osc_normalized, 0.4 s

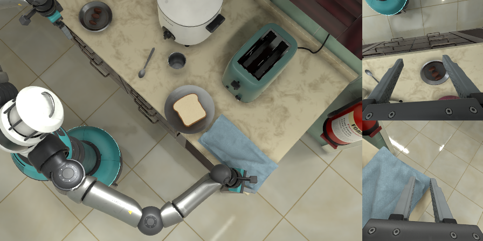R 459 -629 828, 35 -54 -77, -83 -56 1, 29. L 334 266 988, 0 0 -100, 0 100 0, 80. Camera 239 -454 2188, 14 14 -98, 72 -69 1

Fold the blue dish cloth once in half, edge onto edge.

[-0.001, -0.003, -0.051, 0.000, 0.000, 0.000, 0.28, 0.000, 0.000, 0.000, 0.000, 0.000, 0.000, -1.00]
